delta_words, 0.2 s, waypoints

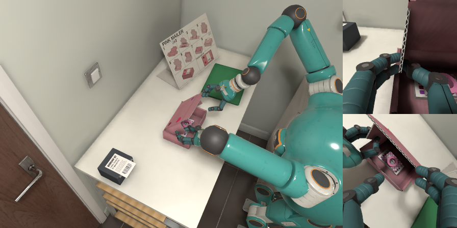R 171 853 747, -61 78 11, -30 -36 88, 52, tips 0 -35 145, 12 34 146, -12 34 147. L 38 985 662, -86 31 41, 43 0 90, 0, tips 0 8 144, 12 -4 145, -12 -6 146. Base. Camera 1880, 0 78 62, 100 0 0

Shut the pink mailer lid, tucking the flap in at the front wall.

R left 37 up 18 near 21 tipaway 7 ccw 14 tipright 6 open 1t500500500i500500500m500500500 L left 1 down 2 near 2 tipaway 0t500475484i500520489m500524487
